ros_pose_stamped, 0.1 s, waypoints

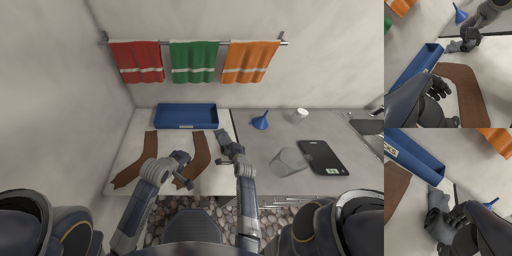R 452 -222 309, 27 -4 -96, 95 -15 27, 40, tips 15 19 124, 21 74 125, 4 74 125, -12 75 122, -27 77 109. L 330 40 401, 0 0 -100, -87 50 0, 46, tips 15 -16 124, 21 -77 125, 4 -77 125, -12 -78 122, -28 -80 109. Base. Head 0 52. Camera 107 0 986, 62 0 -79, 0 -100 0
right_pose: {position: {x: 0.4524, y: -0.2217, z: 0.3089}, orientation: {x: 0.754, y: 0.642, z: 0.090, w: 0.106}}
right_gripper: {position: 0.0403}
right_thumb: {thumb_x: 0.0149, thumb_y: 0.0190, thumb_z: 0.1239}
right_index: {index_x: 0.0210, index_y: 0.0742, index_z: 0.1254}
right_middle: {middle_x: 0.0037, middle_y: 0.0743, middle_z: 0.1249}
right_ring: {ring_x: -0.0123, ring_y: 0.0748, ring_z: 0.1221}
right_little: {little_x: -0.0274, little_y: 0.0767, little_z: 0.1094}
left_pose: {position: {x: 0.3298, y: 0.0400, z: 0.4006}, orientation: {x: -0.502, y: 0.865, z: 0.001, w: 0.002}}
left_gripper: {position: 0.0460}
left_thumb: {thumb_x: 0.0149, thumb_y: -0.0163, thumb_z: 0.1243}
left_index: {index_x: 0.0209, index_y: -0.0773, index_z: 0.1254}
left_middle: {middle_x: 0.0040, middle_y: -0.0771, middle_z: 0.1255}
left_ring: {ring_x: -0.0123, ring_y: -0.0779, ring_z: 0.1215}
left_little: {little_x: -0.0276, little_y: -0.0800, little_z: 0.1093}
base: {forward: 0.0000, left: 0.0000, turn_left: 0.000}
head: {pan: 0.001, tilt: 0.906}

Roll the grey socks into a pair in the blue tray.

right_pose: {position: {x: 0.4525, y: -0.2216, z: 0.3022}, orientation: {x: 0.754, y: 0.642, z: 0.090, w: 0.106}}
right_gripper: {position: 0.0399}
right_thumb: {thumb_x: 0.0150, thumb_y: 0.0188, thumb_z: 0.1239}
right_index: {index_x: 0.0210, index_y: 0.0748, index_z: 0.1251}
right_middle: {middle_x: 0.0037, middle_y: 0.0757, middle_z: 0.1249}
right_ring: {ring_x: -0.0123, ring_y: 0.0748, ring_z: 0.1220}
right_little: {little_x: -0.0270, little_y: 0.0771, little_z: 0.1093}
left_pose: {position: {x: 0.3298, y: 0.0392, z: 0.4005}, orientation: {x: -0.502, y: 0.865, z: 0.001, w: 0.003}}
left_gripper: {position: 0.0463}
left_thumb: {thumb_x: 0.0148, thumb_y: -0.0164, thumb_z: 0.1243}
left_index: {index_x: 0.0211, index_y: -0.0774, index_z: 0.1250}
left_middle: {middle_x: 0.0040, middle_y: -0.0772, middle_z: 0.1248}
left_ring: {ring_x: -0.0122, ring_y: -0.0775, ring_z: 0.1214}
left_little: {little_x: -0.0270, little_y: -0.0794, little_z: 0.1087}
base: {forward: 0.0003, left: 0.0005, turn_left: 0.000}
head: {pan: 0.006, tilt: 0.904}
